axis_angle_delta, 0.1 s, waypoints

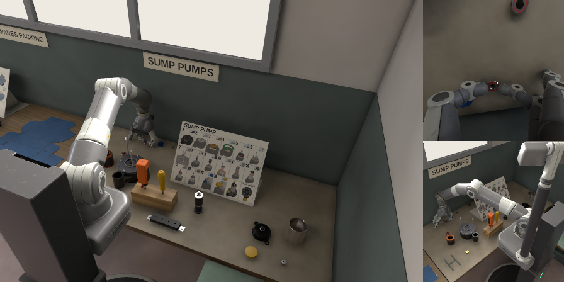R 732 231 18, 0 0 -100, 23 97 0, 16, tips 0 -22 158, 30 104 172, 0 17 160, -30 103 172. Base. Camera -397 -571 1029, 76 28 -59, 37 -93 4

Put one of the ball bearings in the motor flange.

position: -5.6 -2.2 5.0; rotation: 0.00 0.01 -1.00 25.0; gripper: 0.2; thumb: 0.0 0.7 -0.3; index: 0.0 -0.6 0.3; middle: 0.0 -1.0 -0.6; ring: 0.0 -0.7 0.3
base: 0.0 0.0 0.0
